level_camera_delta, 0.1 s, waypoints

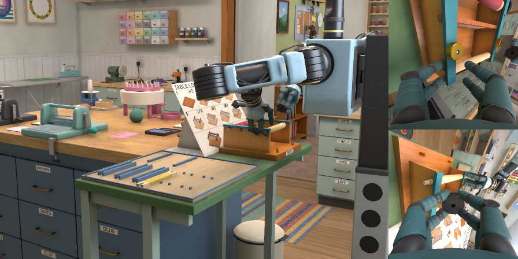R 351 271 1921, -51 45 -74, -2 -86 -51, 13, tips 20 -14 128, 19 15 129, -19 14 129, -19 -14 129. L 252 318 1737, 35 77 54, 42 -64 64, 38, tips 19 28 131, 19 -26 131, -19 -27 131, -19 27 131. Base. Camera 435, 0 18 98, 100 0 0

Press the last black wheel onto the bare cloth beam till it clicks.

R520522521462518474487t497526485i502457464m502459467r502542466 L500500500499501500500t500500500i500501500m500500500r500500500 B500500500
